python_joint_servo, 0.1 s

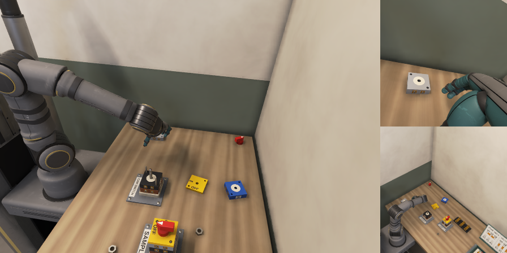R joints -48 -9 -42 124 41 60 -65, 344 149 916, -31 19 -93, 54 84 0, 77, tips 13 -5 104, 18 83 106, 3 84 105. Torso joints 414. Base. Camera 526 -449 1402, -8 82 -57, 99 13 6
arm.servo_j([-0.837, -0.156, -0.734, 2.161, 0.718, 1.046, -1.131])
arm.gripper.move(0.077)
arm.move_thumb(0.013, -0.005, 0.104)
arm.move_index(0.018, 0.083, 0.106)
arm.move_middle(0.003, 0.084, 0.105)
torso.move(0.414)
base.move(0.000, 0.000, 0.000)

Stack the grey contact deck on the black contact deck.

arm.servo_j([-0.945, -0.090, -0.628, 2.125, 0.716, 0.985, -1.321])
arm.move_thumb(0.013, -0.006, 0.104)
arm.move_index(0.018, 0.084, 0.106)
